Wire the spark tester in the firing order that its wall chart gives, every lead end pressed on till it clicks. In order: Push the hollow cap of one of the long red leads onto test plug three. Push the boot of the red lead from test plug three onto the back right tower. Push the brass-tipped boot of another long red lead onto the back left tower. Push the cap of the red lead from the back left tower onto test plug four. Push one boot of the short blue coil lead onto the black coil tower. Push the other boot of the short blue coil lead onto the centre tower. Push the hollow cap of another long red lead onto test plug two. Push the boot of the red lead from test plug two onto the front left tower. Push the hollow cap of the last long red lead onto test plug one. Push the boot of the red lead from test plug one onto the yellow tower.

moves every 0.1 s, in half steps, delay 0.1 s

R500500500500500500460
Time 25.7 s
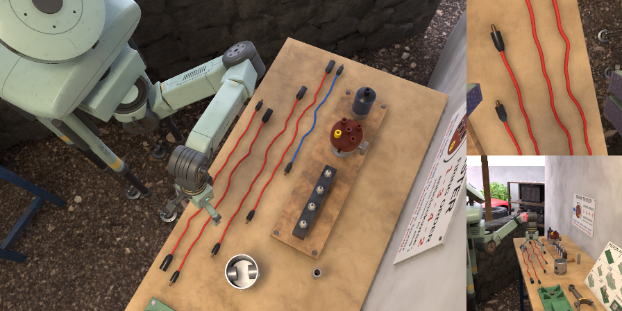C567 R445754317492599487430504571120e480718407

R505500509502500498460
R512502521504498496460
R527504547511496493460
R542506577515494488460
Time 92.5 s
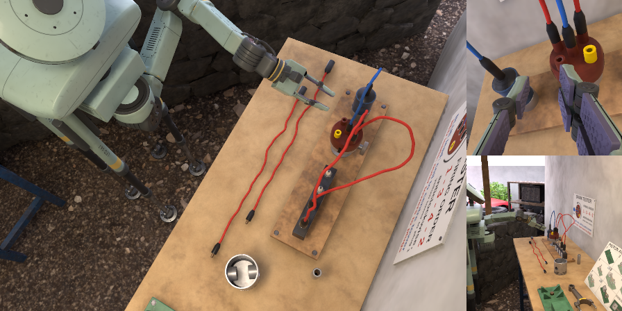C567 R534739389581551469446542427032e427726475

R515516568571524494500
R517516570571524494500e492488499
R517516566569524493500e498500502
R517518564569526495500e496490498
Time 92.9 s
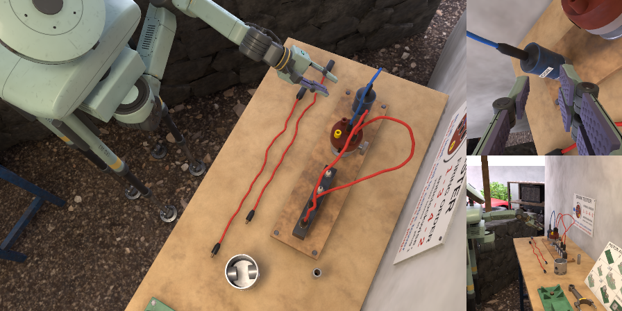C567 R537742404579558483439572467032e423719474

R517520566568524505500e509490493
R515524564565520515500e527500491
R518532558562516527500e546500483
R518538556563512535500e563498473
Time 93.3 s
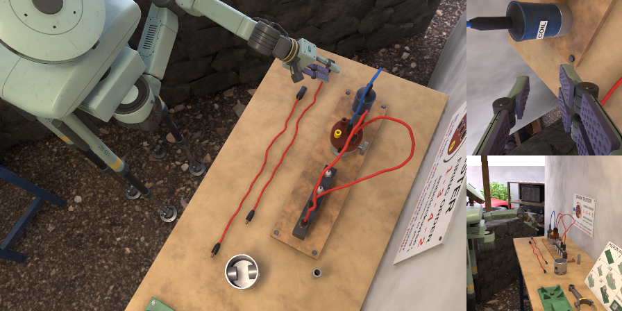C567 R541747417574567499434574513032e425719474

R516540554562510541500e575494462
R518542556562508545500e581498456
R518540556560508545500e581506454
R517540552560508545500e576500450
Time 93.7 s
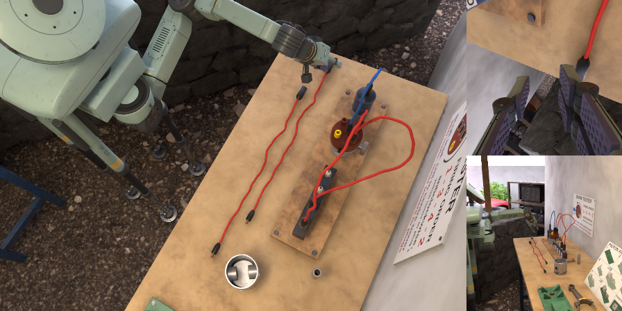C567 R545756430550581530418534546032e442720465

R515544550558506540500e564490447
R511546543552504536500
R506550535543504529500
R504548523532502520500
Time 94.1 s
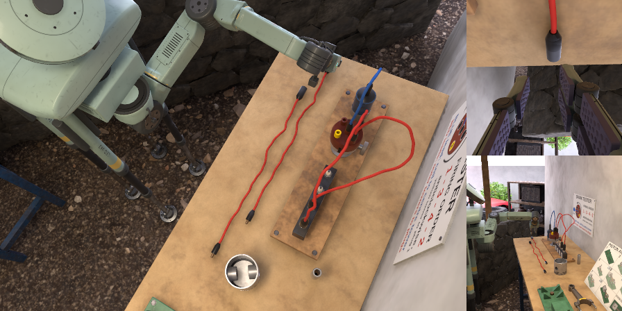C567 R547766439531576557417493555032e454718455

R499542512521500510500
R498530504512498505500
R498516500
R500506500502500500500
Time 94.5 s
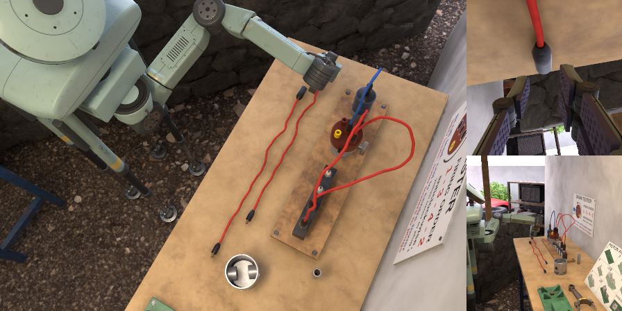C567 R547772441527571565417483553032e457720453

hold
hold
R500508500498494502500
R500518502496490504500
